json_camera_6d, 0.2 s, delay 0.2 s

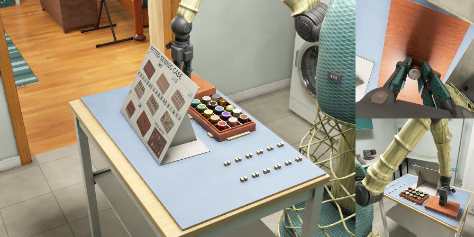R 21 -179 2171, 2 85 52, 84 -30 46, 27. Base. Camera 1032, -3 -86 -51
{"arm": {"position": [0.021, -0.179, 2.171], "rotation": [-0.548, -0.427, 0.719, 0.836, -0.304, 0.456], "gripper": 0.027}, "base": [0.000, 0.000, 0.000]}

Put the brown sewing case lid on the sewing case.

{"arm": {"position": [0.044, -0.206, 2.102], "rotation": [-0.531, -0.432, 0.729, 0.847, -0.294, 0.443], "gripper": 0.001}, "base": [0.000, 0.000, 0.000]}
